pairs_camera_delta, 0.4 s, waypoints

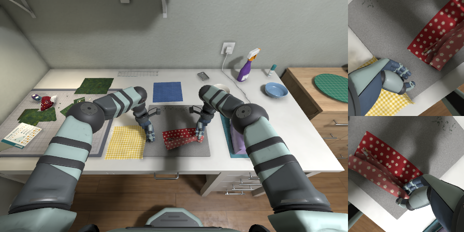R 125 108 738, -16 99 -3, -2 3 100, 18, tips 13 24 105, 18 55 106, 3 55 106, -10 55 102. L -110 119 731, 24 97 -3, 2 -3 -100, 16, tips 13 -26 104, 18 -54 105, 4 -55 105, -11 -55 102. Base. Head 0 52. Camera 815, 0 -61 -79

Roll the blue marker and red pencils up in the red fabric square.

R: position x=+10 y=-13 z=-16 rotation rx=-0.1 ry=+0.0 rz=+0.0 grip=-2 thumb thumb_x=+0 thumb_y=+1 thumb_z=+0 index index_x=+0 index_y=-1 index_z=+0 middle middle_x=+0 middle_y=+0 middle_z=-1 ring ring_x=+0 ring_y=-1 ring_z=+0 | L: position x=-12 y=-12 z=-17 rotation rx=-0.1 ry=+0.0 rz=+0.1 grip=+2 thumb thumb_x=+0 thumb_y=+2 thumb_z=+0 index index_x=+0 index_y=-1 index_z=+0 middle middle_x=+0 middle_y=+0 middle_z=+0 ring ring_x=+0 ring_y=-1 ring_z=+0 | base forward=+0 left=+0 turn_left=+0.0
